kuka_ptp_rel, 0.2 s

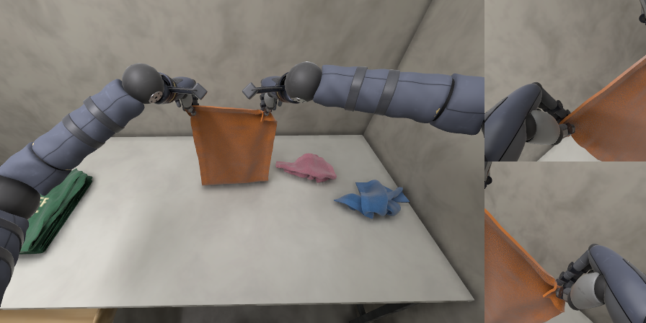R joints 103 31 -101 93 50 -53 68, 681 -70 1167, 32 7 -94, 92 21 33, 0, tips 13 36 125, 21 52 126, 4 52 126, -12 47 121, -28 49 109. L joints 70 36 -56 97 39 -70 41, 679 143 1167, 33 -6 -94, -93 18 -33, 0, tips 15 -40 125, 21 -52 126, 5 -51 126, -13 -47 122, -28 -49 109. Torso joints 781. Base. Head 0 45. Camera 132 0 1495, 71 0 -71, 0 -100 0

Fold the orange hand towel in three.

R: PTP_REL {A1 -0.23, A2 0.99, A3 -1.44, A4 3.64, A5 -1.26, A6 -1.20, A7 2.98}
R: GRIP(0.1)
L: PTP_REL {A1 -2.33, A2 1.69, A3 -0.20, A4 3.74, A5 -0.62, A6 -0.85, A7 1.94}
L: GRIP(0.5)
